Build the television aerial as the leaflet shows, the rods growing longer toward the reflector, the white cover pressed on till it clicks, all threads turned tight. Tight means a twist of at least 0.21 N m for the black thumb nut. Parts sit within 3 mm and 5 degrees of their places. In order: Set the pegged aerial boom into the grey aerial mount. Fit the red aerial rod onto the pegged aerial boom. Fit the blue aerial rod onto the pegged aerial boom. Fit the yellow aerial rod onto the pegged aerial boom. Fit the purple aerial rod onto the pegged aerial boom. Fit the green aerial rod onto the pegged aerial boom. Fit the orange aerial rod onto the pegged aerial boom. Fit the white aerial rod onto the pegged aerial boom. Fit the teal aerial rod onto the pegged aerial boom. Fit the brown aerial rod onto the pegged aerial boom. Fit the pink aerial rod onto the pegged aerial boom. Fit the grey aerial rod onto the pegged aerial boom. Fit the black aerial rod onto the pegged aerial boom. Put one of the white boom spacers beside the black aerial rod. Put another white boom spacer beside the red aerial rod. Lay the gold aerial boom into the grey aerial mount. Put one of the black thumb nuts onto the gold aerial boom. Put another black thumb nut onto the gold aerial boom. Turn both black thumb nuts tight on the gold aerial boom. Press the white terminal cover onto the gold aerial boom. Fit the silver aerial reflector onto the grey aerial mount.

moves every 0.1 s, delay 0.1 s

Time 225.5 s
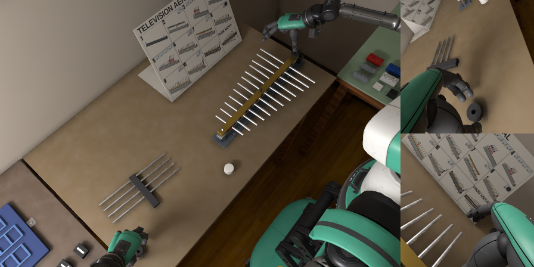C561 R573724470491599504409490540096t515488623i523606624m506606625r490540566l478539560e678681427 L455753293500600503468503405042t515481624i524425625m506425625r490460566l478461560e517690236

hold
hold
hold
Lt500494500i500505500m500505500
Lt500489500i500510500m500511500
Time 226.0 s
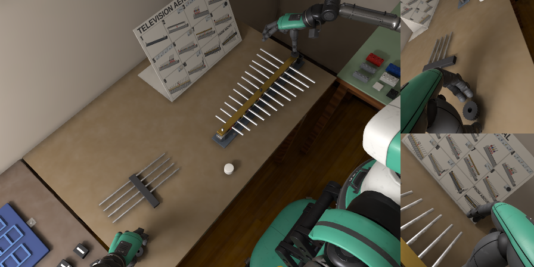C561 R573724470491599504409490540096t515488623i523606624m506606625r490540566l478539560e678681427 L455755293500600503468503405042t515481624i524425625m506425625r490460566l478461560e517691236

L500500500t500488500i500511500m500512500
Lt500489500i500511500m500511500
Lt500498499i499500500m500501499
Lt501491497i499502499m500503498r500499498l501500498
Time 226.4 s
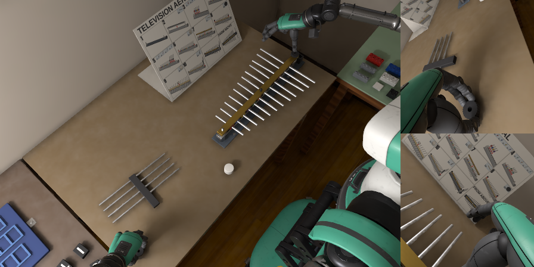C561 R573724470491599504409490540096t515488623i523606624m506606625r490540566l478539560e678681427 L455755293500600503468503405023t515473625i524435626m506435626r490460566l478461560e517691237

Lt501484494i498504497m500505496r500500497
Li499506498l501499497
L503496504t501484496i499509498m500509497r500500497
L508489511t501486496r500500497l501500498
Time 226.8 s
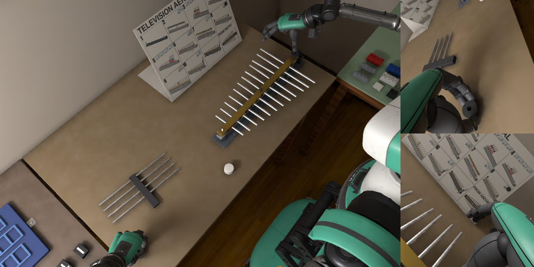C561 R573724470491599504409490540096t515488623i523606624m506606625r490540566l478539560e678681427 L455755293500600503468503405022t516470623i524434625m506434625r490460564l479460557e517691237

L516483522r500500497l500500498
L524480535t501485496r500500497l500500498
L532481546500499500500
L536483552500498500500m499508497r500499497l500499498
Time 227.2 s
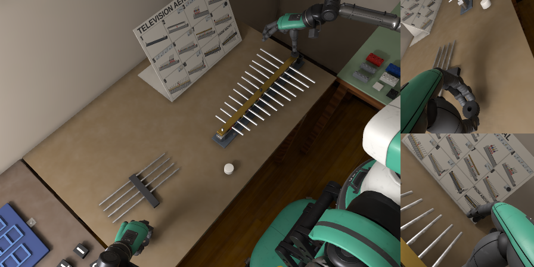C561 R573724470491599504409490540096t515488623i523606624m506606625r490540566l478539560e678681427 L459750299500600503468503405022t515471624i524435625m507435625r490460561l479460555e518689234

L538484554501497500500e498495502
L539485556501497499500
L539485556501497499500t501484495r500499498l500499498
L539486556500497500500
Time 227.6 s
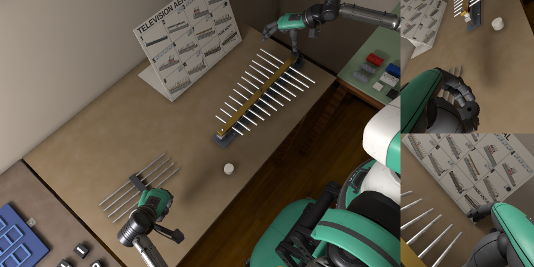C561 R573724470491599504409490540096t515488623i523606624m506606625r490540566l478539560e678681427 L475743323500600503471503404021t515471624i524435625m506435625r490459558l478459553e517688235

L539485556500497500500
L539485556501497500500r499498499
L539485556501497500500e486502532
L539485555501497500500e486500536
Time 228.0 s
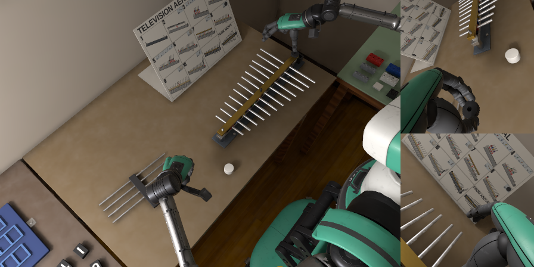C561 R573724470491599504409490540096t515488623i523606624m506606625r490540566l478539560e678681427 L491737346500600503475503403021t515471624i524435625m506435625r490458556l478458551e513690244

L539485555500497500500e487499541
L539486555500497500500e489500546
L537488554e491499548
L535495550501499500500e494499547
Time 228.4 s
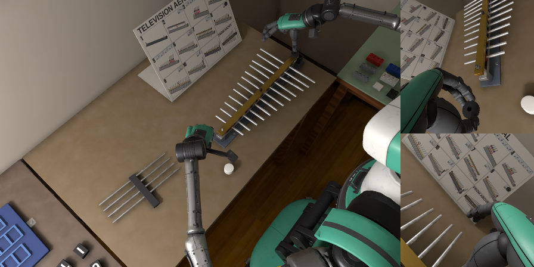C561 R573723470491599505409490540096t515488623i523606624m506606625r490540566l478539560e678681427 L507731369500600503479503402021t515471624i524435625m506435625r490457556l478458551e507689261

L528501541501499500500e498501539
L519506528
L511508515
hold
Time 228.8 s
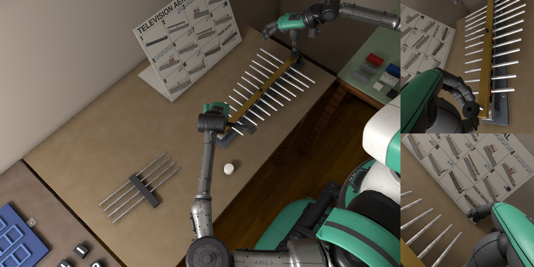C561 R573723470491599504409490540096t515488623i523606624m506606625r490540566l478539560e678681427 L518731386501600504480504402021t515471624i524435625m506435625r490457556l478458551e506690277

L501501501
hold
hold
L500503499
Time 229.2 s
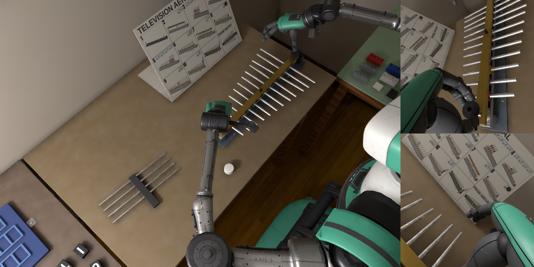C561 R573724470491599504409490540096t515488623i523606624m506606625r490540566l478539560e678681427 L520732388501600504481504402021t515471624i524435625m506435625r490457556l478458551e506690279

L500506499500500501500
L500508499
L500508499
hold
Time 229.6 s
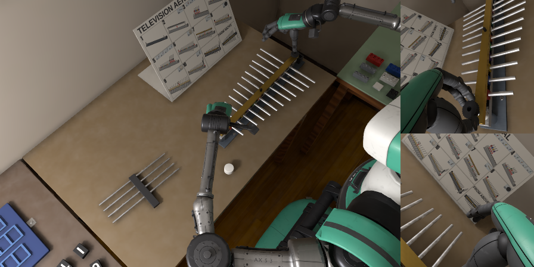C561 R573724470491599504409490540096t515488623i523606624m506606625r490540566l478539560e678681427 L519734387500600504481504402021t515471624i524435625m506435625r490457556l478458551e506691278

L500505499500500500500
hold
L500505499
hold
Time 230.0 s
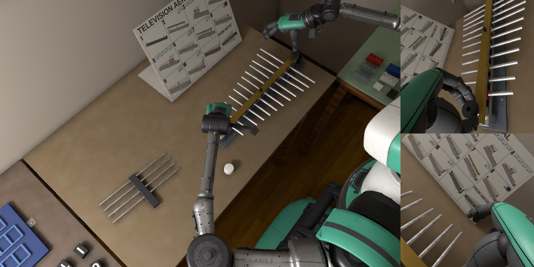C561 R573724470491599504409490540096t515488623i523606624m506606625r490540566l478539560e678681427 L520734387499600505481505402021t515471624i524435625m506435625r490457556l478458551e506691278

L500504499
L500502499
L500500499
L500498500
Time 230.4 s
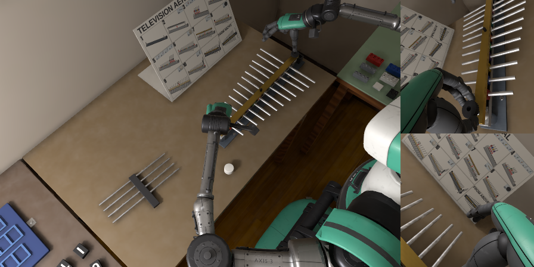C561 R573724470491599504409490540096t515488623i523606624m506606625r490540566l478539560e678681427 L520734387499600505481505402021t515471624i524435625m506435625r490457556l478458551e506691278

L500497500
hold
hold
hold
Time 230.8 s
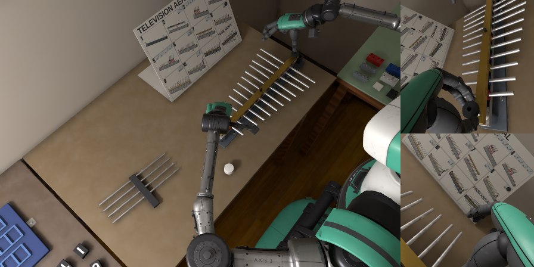C561 R573724470491599504409490540096t515488623i523606624m506606625r490540566l478539560e678681427 L520733387500600505481504402021t515471624i524435625m506435625r490457556l478458551e506691278

L500504499
L500509499
hold
L500505500
hold
